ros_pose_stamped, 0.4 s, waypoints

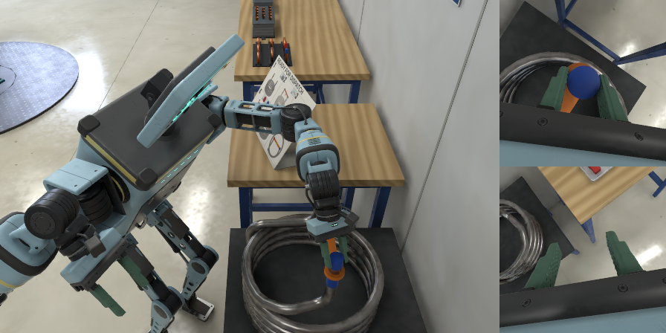R 409 -430 343, 61 5 -79, 8 -100 0, 59. L 677 -5 144, 38 -29 -88, -62 -79 0, 37. Base. Camera 846 -689 1027, -41 65 -64, 86 52 -2
right_pose: {position: {x: 0.4095, y: -0.4301, z: 0.3431}, orientation: {x: -0.945, y: -0.040, z: -0.325, w: 0.011}}
right_gripper: {position: 0.0594}
left_pose: {position: {x: 0.6767, y: -0.0050, z: 0.1440}, orientation: {x: 0.916, y: -0.317, z: 0.235, w: 0.079}}
left_gripper: {position: 0.0372}
base: {forward: 0.0000, left: 0.0000, turn_left: 0.000}

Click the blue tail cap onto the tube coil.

right_pose: {position: {x: 0.4088, y: -0.4299, z: 0.3433}, orientation: {x: -0.945, y: -0.040, z: -0.325, w: 0.011}}
left_pose: {position: {x: 0.6764, y: -0.0038, z: 0.1441}, orientation: {x: 0.916, y: -0.317, z: 0.235, w: 0.079}}
left_gripper: {position: 0.0592}
base: {forward: -0.0002, left: 0.0002, turn_left: 0.000}
